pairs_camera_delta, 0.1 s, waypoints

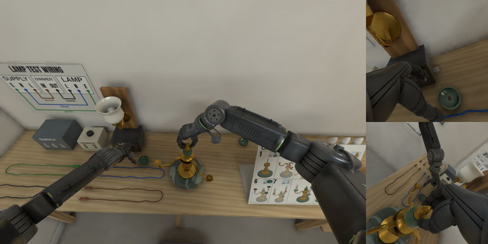R 18 94 629, 2 67 74, -100 -2 4, 17, tips 12 23 104, 20 55 104, 5 51 104, -8 36 47, -18 35 42. L -243 165 789, 30 58 76, 22 73 -65, 70, tips 12 2 105, 20 -80 105, 5 -80 106, -8 -34 55, -18 -32 50. Base. Head 3 49. Camera 1583, 0 -66 -75

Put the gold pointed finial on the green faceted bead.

R: position x=+1 y=+3 z=+1 rotation rx=+0.1 ry=+27.2 rz=+30.5 grip=-15 thumb thumb_x=+3 thumb_y=+20 thumb_z=-7 index index_x=-2 index_y=-13 index_z=-4 middle middle_x=+0 middle_y=-5 middle_z=-2 ring ring_x=+0 ring_y=+0 ring_z=+0 little little_x=+1 little_y=-1 little_z=+1 | L: position x=-1 y=+0 z=+0 grip=-1 thumb thumb_x=+0 thumb_y=+0 thumb_z=+0 index index_x=+0 index_y=+0 index_z=+0 middle middle_x=+0 middle_y=+0 middle_z=+0 ring ring_x=+0 ring_y=+0 ring_z=-1 little little_x=+0 little_y=+0 little_z=-1 | base forward=+0 left=+0 turn_left=+0.0 | head pan=-0.8 tilt=-0.2
